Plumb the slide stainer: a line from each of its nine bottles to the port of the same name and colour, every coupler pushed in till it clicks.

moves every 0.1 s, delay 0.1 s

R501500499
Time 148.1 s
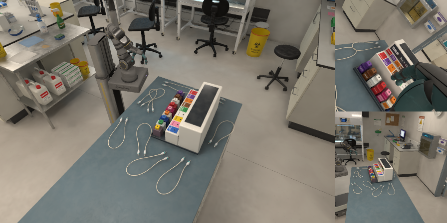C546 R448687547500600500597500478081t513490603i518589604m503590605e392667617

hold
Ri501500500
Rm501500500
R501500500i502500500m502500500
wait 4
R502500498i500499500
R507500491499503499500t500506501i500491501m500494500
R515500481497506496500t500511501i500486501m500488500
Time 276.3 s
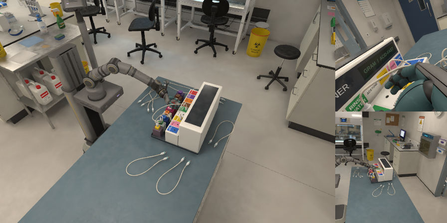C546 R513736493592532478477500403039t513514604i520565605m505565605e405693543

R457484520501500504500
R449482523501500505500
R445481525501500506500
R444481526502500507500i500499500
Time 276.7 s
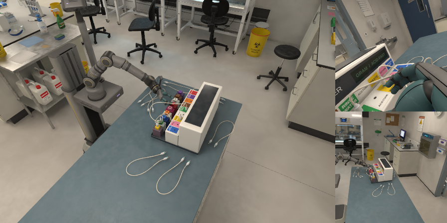C546 R502732498591535478477500403041t513513604i520568605m505566605e396682547

R442480527502500509500i500498500
R441478528503500512500
R441477529504500515500
R442476530505500517500
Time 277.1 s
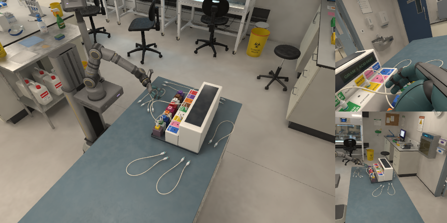C546 R481725508587545479477500403041t513513604i520566605m505566605e379671551

R451477533505498518500
R466476536504494518500
R490475543503487517500
R516472549501480515500
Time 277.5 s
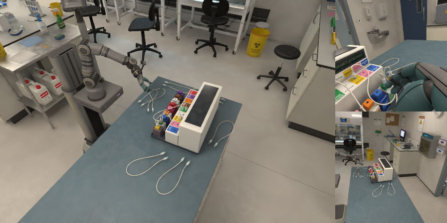C546 R466718519578561484480500402041t513513604i520566605m505566605e361665555

R534470555500475514500
R544468556497473513500
R544466555495472514500
R541466551492472514500
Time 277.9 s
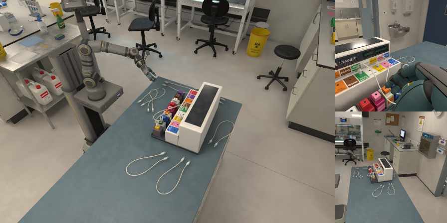C546 R475709537569573502505498400041t513513604i520566605m505566605e361665556

R534468546490473516500
R528471542488474517500
R521476536487475520500
R515479531486476522500
